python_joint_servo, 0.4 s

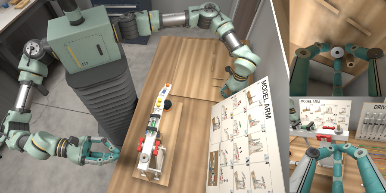R joints 60 33 -51 102 -105 45 -89, 588 17 244, 38 90 -22, 76 -44 -49, 0, tips 0 -8 146, 6 4 147, -7 4 147. L joints 98 78 -114 77 -111 88 90, 414 610 27, 0 1 -100, -46 89 1, 37, tips 0 26 146, 23 -13 147, -23 -13 147. Torso joints 361. Base. Camera 806 132 799, -59 6 -81, 29 95 -13
right.servo_j([1.051, 0.573, -0.893, 1.780, -1.840, 0.786, -1.551])
right.gripper.move(0.000)
right.move_thumb(0.000, -0.008, 0.146)
right.move_index(0.006, 0.004, 0.147)
right.move_middle(-0.007, 0.004, 0.147)
left.servo_j([1.715, 1.364, -1.998, 1.350, -1.937, 1.542, 1.563])
left.gripper.move(0.037)
left.move_thumb(0.000, 0.026, 0.146)
left.move_index(0.023, -0.013, 0.147)
left.move_middle(-0.023, -0.013, 0.147)
torso.move(0.361)
base.move(0.000, 0.000, 0.000)

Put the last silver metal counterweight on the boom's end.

right.servo_j([1.051, 0.573, -0.893, 1.779, -1.839, 0.785, -1.552])
right.move_thumb(0.000, -0.003, 0.144)
right.move_index(0.002, 0.002, 0.144)
right.move_middle(-0.002, 0.000, 0.144)
left.servo_j([1.708, 1.362, -1.997, 1.348, -1.932, 1.533, 1.566])
left.gripper.move(0.032)
left.move_thumb(0.000, 0.023, 0.146)
left.move_index(0.019, -0.011, 0.147)
left.move_middle(-0.019, -0.011, 0.147)
